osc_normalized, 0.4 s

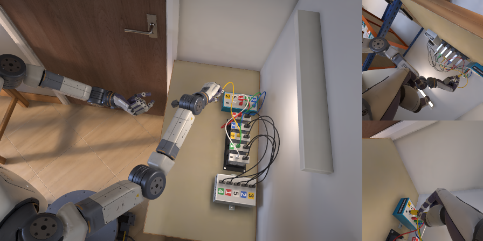R 820 -342 948, 34 -50 -79, 91 38 15, 0, tips 15 42 124, 17 53 125, 7 45 65, -10 43 58, -22 41 53. L 634 -123 1006, 81 -54 23, 55 83 4, 10, tips 15 -29 124, 15 -64 125, 6 -44 74, -10 -40 66, -21 -40 59. Base. Camera 231 -482 2000, 36 18 -91, 54 -84 4

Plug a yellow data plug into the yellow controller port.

[-0.208, -0.222, 0.001, -0.001, 0.004, -0.106, 1.00, 0.000, 0.000, 0.000, 0.000, 0.000, 0.000, 0.000, 0.000, 0.000, 0.000, 0.000, 0.000, 0.000, 0.000, 0.000, 0.000, 0.000, 0.000, 0.000, 0.000, 0.000, 0.80, 0.000, 0.000, 0.000, 0.000, 0.000, 0.000, 0.000, 0.000, 0.000, 0.000, 0.000, 0.000, 0.000, 0.000, 0.000, 0.061, -0.116, 0.107]
